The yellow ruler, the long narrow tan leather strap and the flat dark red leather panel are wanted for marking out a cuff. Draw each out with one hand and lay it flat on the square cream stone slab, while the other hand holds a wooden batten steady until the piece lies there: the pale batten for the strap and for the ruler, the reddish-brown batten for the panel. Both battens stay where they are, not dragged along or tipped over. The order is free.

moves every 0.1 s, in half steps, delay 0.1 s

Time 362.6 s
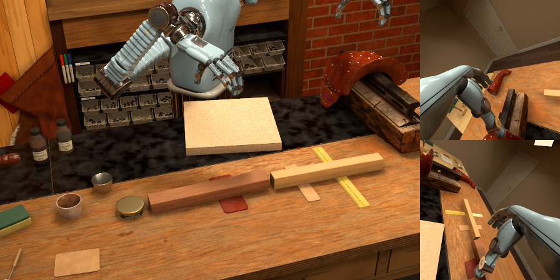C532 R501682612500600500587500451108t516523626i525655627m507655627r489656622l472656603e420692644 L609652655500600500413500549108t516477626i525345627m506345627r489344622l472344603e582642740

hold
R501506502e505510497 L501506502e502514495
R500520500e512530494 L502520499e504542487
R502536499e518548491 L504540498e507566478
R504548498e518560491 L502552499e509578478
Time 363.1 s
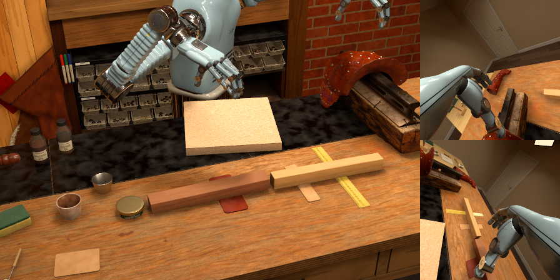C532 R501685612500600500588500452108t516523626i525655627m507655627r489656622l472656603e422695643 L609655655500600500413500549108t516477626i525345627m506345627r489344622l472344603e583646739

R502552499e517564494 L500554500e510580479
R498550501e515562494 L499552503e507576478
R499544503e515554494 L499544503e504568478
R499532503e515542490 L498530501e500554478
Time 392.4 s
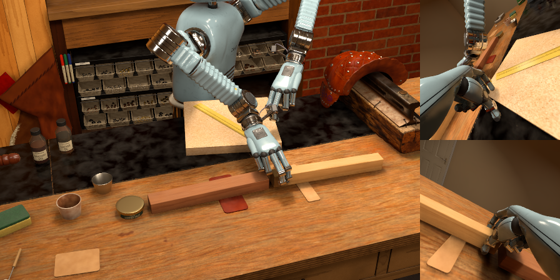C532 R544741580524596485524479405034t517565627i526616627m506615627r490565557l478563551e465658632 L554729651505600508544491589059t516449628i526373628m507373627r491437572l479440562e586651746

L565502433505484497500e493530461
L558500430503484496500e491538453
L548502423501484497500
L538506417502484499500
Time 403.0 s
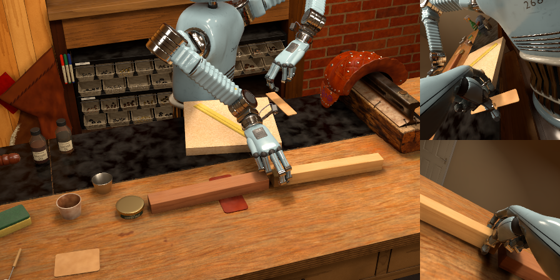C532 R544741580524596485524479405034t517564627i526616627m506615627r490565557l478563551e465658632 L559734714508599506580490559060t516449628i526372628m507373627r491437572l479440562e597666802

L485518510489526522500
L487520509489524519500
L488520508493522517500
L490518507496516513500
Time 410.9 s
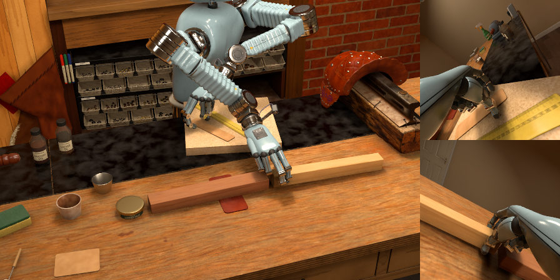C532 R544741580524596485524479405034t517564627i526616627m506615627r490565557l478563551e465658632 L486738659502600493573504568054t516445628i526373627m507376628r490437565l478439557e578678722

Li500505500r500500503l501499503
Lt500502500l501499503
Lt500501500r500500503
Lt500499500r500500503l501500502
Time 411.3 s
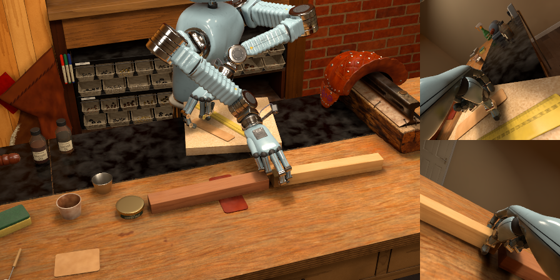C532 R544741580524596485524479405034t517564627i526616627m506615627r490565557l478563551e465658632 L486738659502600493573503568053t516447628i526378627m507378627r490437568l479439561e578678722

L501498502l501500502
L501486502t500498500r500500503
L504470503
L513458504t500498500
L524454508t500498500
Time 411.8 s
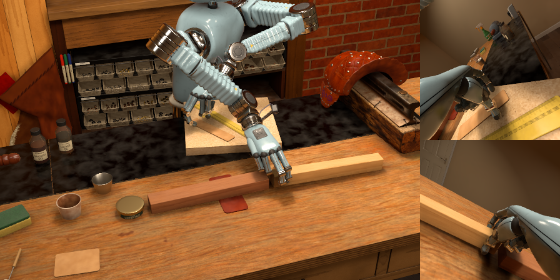C532 R544741580524596485524479405034t517564627i526616627m506615627r490565557l478563551e465658632 L486734659502600493573504568051t516445628i526378627m507378627r490437571l479439563e579673724

L535460511
L540468513
L539480511e520472535
L532490510e516482528
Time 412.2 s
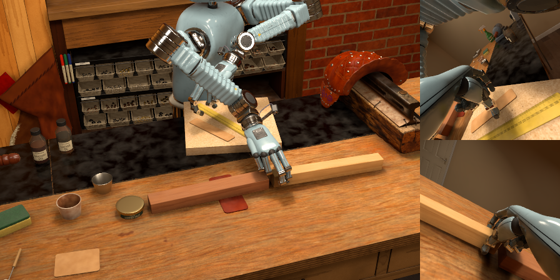C532 R544741580524596485524479405034t517564627i526616627m506615627r490565557l478563551e465658632 L493727661502600492573504568050t516444628i526378627m507378627r490437572l479439563e582668729

L519496506
hold
hold
hold
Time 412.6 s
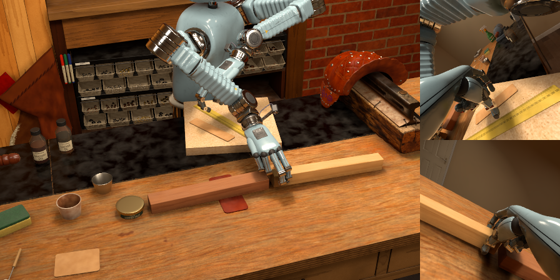C532 R544741580524596485524479405034t517564627i526616627m506615627r490565557l478563551e465658632 L498726662502600492573504568050t516444628i526378627m507378627r490437572l479439563e585666733

R501504502
R501508502
R500508500
R498506501t500503499i500496499m500497500
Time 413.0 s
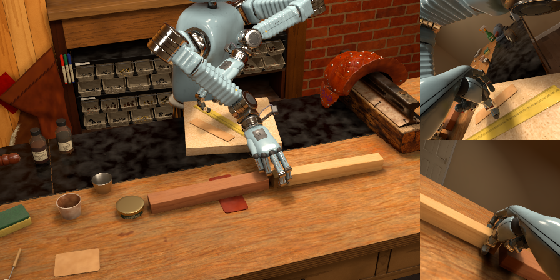C532 R544742580524596485524479405034t517564627i526616627m506615627r490565557l478563551e467659632 L498726662502600492573504568050t516444628i526378627m507378627r490437572l479439563e585666733

Rt500501500i500499500m500499500
Rt500499500i500501500m500501500
Rt500497500i500503500m500503500
R500500500t500495500i500505500m500505500
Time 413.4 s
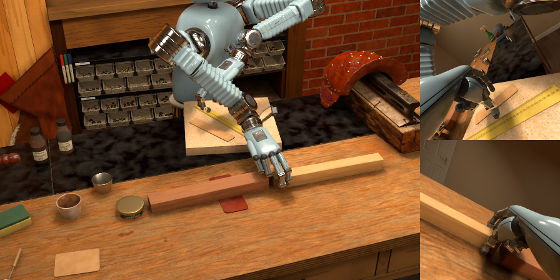C532 R544743580524596485524479405036t517563627i526616628m507616628r490565557l478563551e467659632 L498726662502600492573504568050t516444628i526378627m507378627r490437572l479439563e585666733

Rt500485500i500514499m500514499r500499506l501498504
Rt500485500i500511500m500511500r500499507l501499504
Rt500492500i500504500m500505500r500499513l501499506
Rt499499500r500501510l501500503
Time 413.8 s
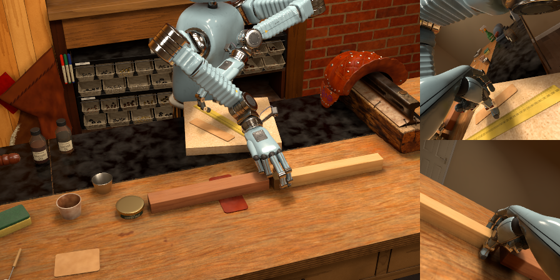C532 R544743580524596485524479405062t517550628i526629627m507628627r490563563l479561555e467659632 L498726662502600492573504568050t516444628i526378627m507378627r490437572l479439563e585666733

Rr500501506l502498505
Rt499502500r500500504l501499504
Rt500501500l501499504
hold
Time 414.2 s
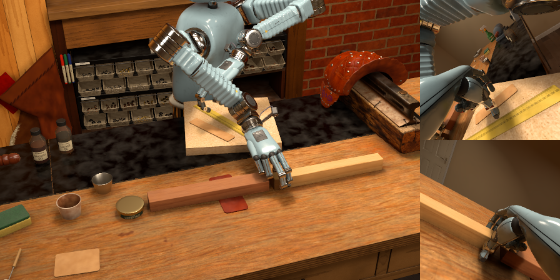C532 R544743580524596485524479405059t516551628i526626628m507627628r491563572l480560561e467659632 L498726662502600492573504568050t516444628i526378627m507378627r490437572l479439563e585666733

Rl501501502
hold
R499500503
hold
R498500501r500500499
hold
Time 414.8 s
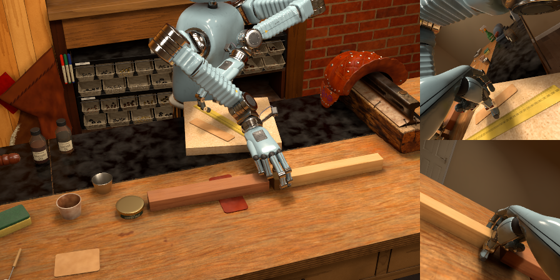C532 R543743580524596485524479405059t516551628i526626628m507627628r491563573l480561563e467659632 L498726662502600492573504568050t516444628i526378627m507378627r490437572l479439563e585666733

hold
Rr499500498
Lt503498500i500496501m500499501
Lt526486498i503472499m500486504r500500509l501500501
Lt549463483i509439483m500451503r498484541l500495521
Lt553445461i511432467m500419479r492427559l488459549
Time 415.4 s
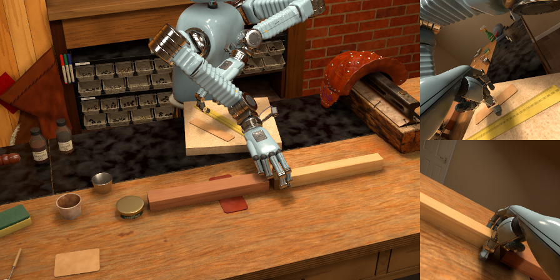C532 R543743580524596485524479405059t516551628i526626628m507627628r490563572l480561563e467659632 L498726662502600492573504568060t542431626i529349627m507361632r492437585l480440568e585666733

Rr500500499 Lt532446453i509449463m499424463r483365514l469405531
Lt508465465i505474471m499454463r483372471l464393490
Lt497483483i503488482m499481475r494427457l474426466
L501498502t495492493i501494490m500491485r499480476l491473472
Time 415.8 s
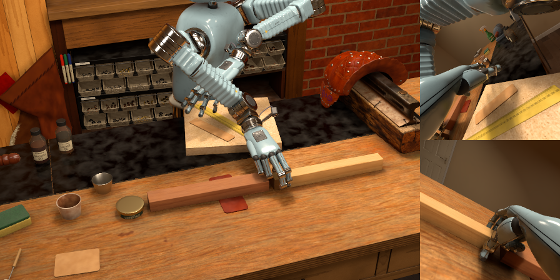C532 R543743580524596485523479405059t516551628i526626628m507627628r490563572l480561563e467659632 L498726662502600492573504568071t574378580i538296586m507284594r473298593l445332586e585666733

Rr500500498 Lr501493488l498492487
Lt497497497m500497495r500495491l498496492
R498496501 Li500503505m500505509r501504507l501503506
R498474501 Li498511517m500514522r502513521l503509515
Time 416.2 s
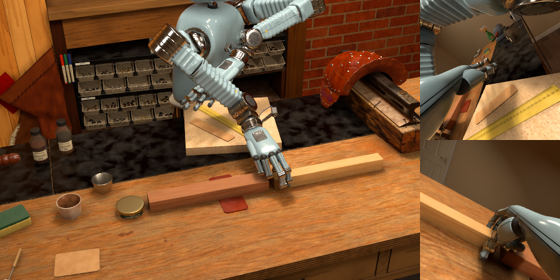C532 R543743580524596485523479405059t516551628i526626628m507627628r490563571l480561563e466659632 L498725662502600492573504568070t570373576i539294584m507279586r474292584l443325574e585666733

R497446499 Lr502513520l503509514
R487432496r500501500 Li499507509m500516521r502514518l503509511
R474434493498500501500r500500501 Li499506506m500520521r503518518l504514514
R465446493t500493500i500507500m500507500e388634488 Li499506505m500508509r501507507l502505506
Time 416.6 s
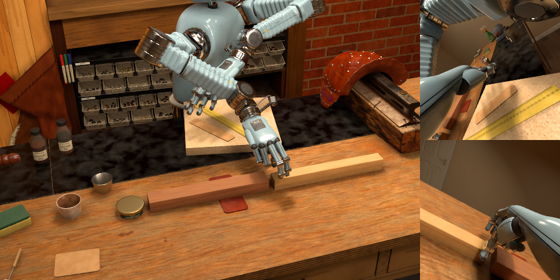C532 R541731579523596485523479405059t516551628i526626628m507627628r490563571l480561563e456661632 L498725662502600492573504568055t570373575i536308605m506296611r476308607l447336591e585666733

R438468489t500492500i500508500m500508500e396658504 Li499507505m500511509r501510508l503510509
R407486480497502504500 Li499508505
R395494480496504506500 Li502491488m500501500r500501501l500501501
R396498481496504506500 L503502496500498500500t498499499i500499498m500503503r501503503l501502502
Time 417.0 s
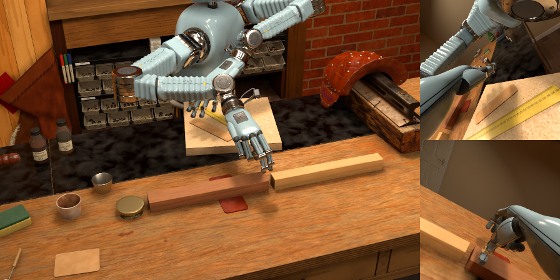C532 R523726576521597485524480405074t516544628i526634628m507634628r490563572l480561563e430695636 L498725662502600492573504568043t570373575i535317613m506309623r477320618l450347601e585666733

R396502481497504508500 L515508472500488500500t501500500i499505504m500501501r500501501l500501501
R396504481497504511500e441532555 L525516449499478503500t501500500
R399506482497504511500e447516554 L534520431498470505500
R401506481497504511500 L538522420496466506500
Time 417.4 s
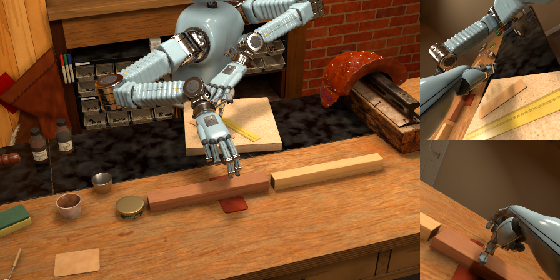C532 R501727572515597483524479405074t516544628i526634628m507634628r490563572l480561563e416703648 L503729652501600493562505578041t571373575i534321617m506310624r478321619l450348602e584670730

R403504482497506511500 L536522416497464508500
R406504483497506511500 L530518415496464509500
R419504487498504510500 L521516415497464511500
R441504490498502510500 L508514415497464515500
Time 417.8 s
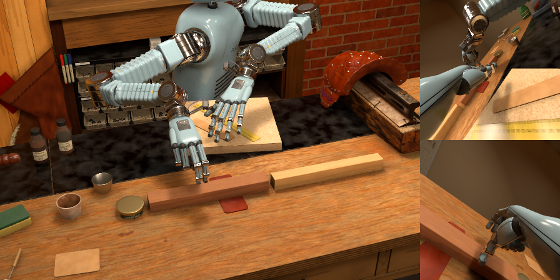C532 R481728568507598481522479405074t516543628i526634628m507634628r490563572l480561563e408706658 L509733633496600491538509592040t570373575i534322617m506310624r478321619l450348602e580681724

R470502495 L492512419496468518500
L482516426495472521500
R500498500 L482530447495480516500e464558474
L489540470494488510500e477550487
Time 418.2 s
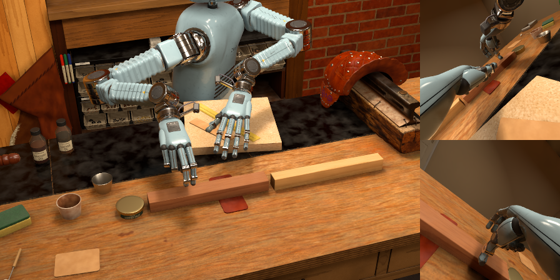C532 R477729567504598480523479405074t516543628i526634628m507634628r490563572l480561563e407705660 L506738618485598488517514597040t570373575i534322617m506310624r478321619l450348602e572693716

R501498502 L494528488496494505500
hold
hold
hold
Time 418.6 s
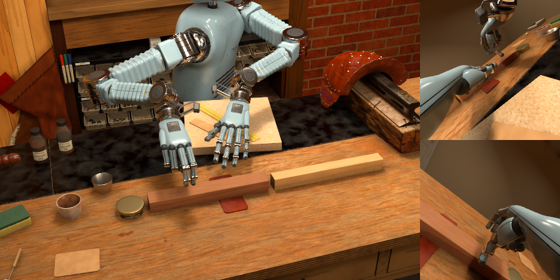C532 R477728567504598480522479405074t516543628i526634628m507634628r490563572l480561563e407705660 L505741616483598486515516598040t570373575i534322617m506310624r478321619l450348602e570697715

hold
R503510501
R504522498e502506499
R503530496e499508503
R503534496e501512502
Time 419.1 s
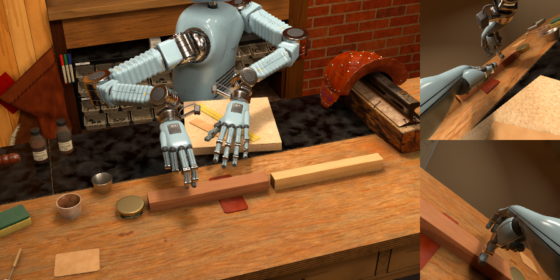C532 R477732567504598480522479405074t516543628i526634628m507634628r490563572l480561563e407707659 L505741616483598486515516598040t570373575i534322617m506310624r478321619l450348602e570697715

R501536497e503514501
R501536497
R502530499
R500524500
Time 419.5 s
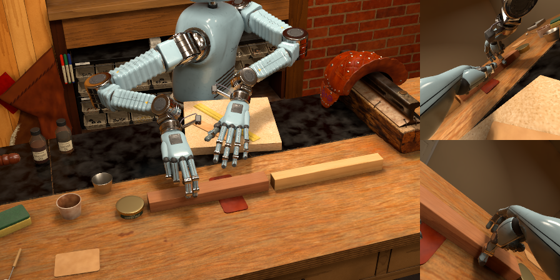C532 R478740566504598480522479405074t516543628i526634628m507634628r490563572l480561563e408710660 L505741616483598486515516598040t570373575i534322617m506310624r478321619l450348602e570697715

hold
hold
R501500502
hold
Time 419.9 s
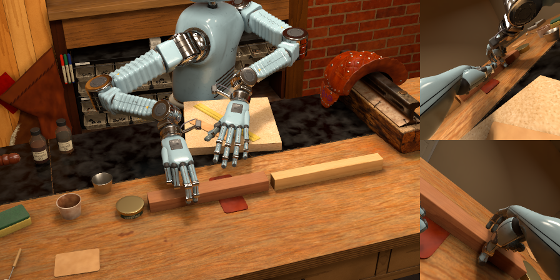C532 R478742566504598480522479405074t516543628i526634628m507634628r490563572l480561563e408711660 L505741616483598486515516598040t570373575i534322617m506310624r478321619l450348602e570697715

Rt500504500i500495500m500495500
hold
Rt500505500m500495500
Rt500505500i500495500m500495500
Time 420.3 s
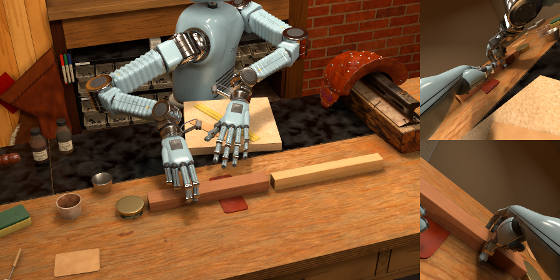C532 R478742566504598480522479405067t516547628i526630628m507630628r490563572l480561563e408711660 L505741616483598486515516598040t570373575i534322617m506310624r478321619l450348602e570697715

Rt500505500i500495500m500495500
Rt500505500i500495500m500495500
Rt500505500i500495500m500495500
Rt500505500i500495500m500495500
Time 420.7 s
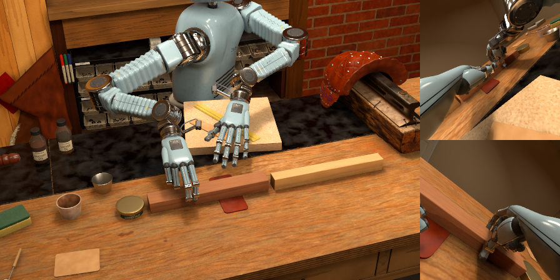C532 R478742566504598480522479405056t516552628i526625628m507625628r490563572l480561563e408711660 L505741616483598486515516598040t570373575i534322617m506310624r478321619l450348602e570697715

Rt500499500i499500500m500500499
Rt500502500i499499500m500499499r500500499l500500499
Rt500505500i499497500m500497499r500499496l501500496
Rt500507500i500496500m500495500
Ri500496500r500500496l501500496
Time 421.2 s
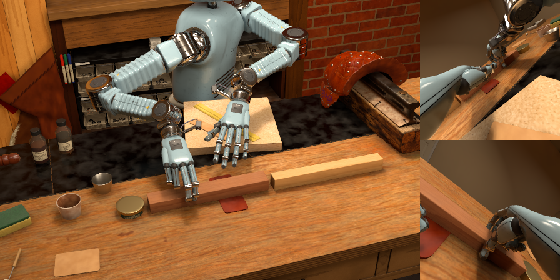C532 R478742566504598480522479405053t516554628i525623628m507624627r491562569l480561560e408711660 L505741616483598486515516598040t570373575i534322617m506310624r477321619l450348602e570697715

Rt500506500i500495500m500495500r500500496l501500497
Rr500500496l501500497
Rr500500496l500500497
Rr499500496l500500497
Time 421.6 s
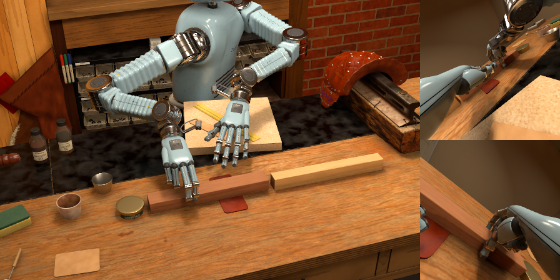C532 R478742566504598480522479405052t516555628i526623628m507623627r491562565l480561557e408711660 L505741616483598486515516598040t570373575i534322617m506310624r478321619l450348602e570697715

L501502502
R498494501r499500496l500500497 L501512502e499496498
R498490501 L500524500e496492497
R501490502r500501497l500501497 L500528500e495492496
